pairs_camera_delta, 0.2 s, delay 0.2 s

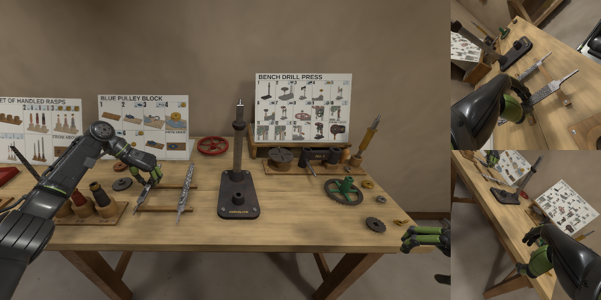R 415 233 365, -13 68 73, -50 -68 54, 48, tips 15 16 124, 24 78 125, 6 79 125, -10 41 65, -21 39 60. L -273 118 630, 0 80 60, -100 -1 1, 17, tips 15 -30 124, 24 -62 125, 6 -62 125, -10 -41 57, -21 -41 52. Base. Camera 516, 0 -82 -57

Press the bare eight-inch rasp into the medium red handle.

R: position x=+0 y=+0 z=-1 rotation rx=+0.1 ry=+0.1 rz=-0.1 grip=+1 thumb thumb_x=+0 thumb_y=+0 thumb_z=+0 ring ring_x=+0 ring_y=+0 ring_z=+0 little little_x=+1 little_y=+0 little_z=+0 | L: position x=-18 y=-76 z=-41 rotation rx=+15.8 ry=+0.3 rz=-0.6 grip=-15 thumb thumb_x=+1 thumb_y=-14 thumb_z=-4 index index_x=-1 index_y=+7 index_z=-2 middle middle_x=+0 middle_y=+7 middle_z=-4 ring ring_x=-1 ring_y=-3 ring_z=-1 little little_x=+0 little_y=+0 little_z=+0 | base forward=+0 left=+0 turn_left=+0.0
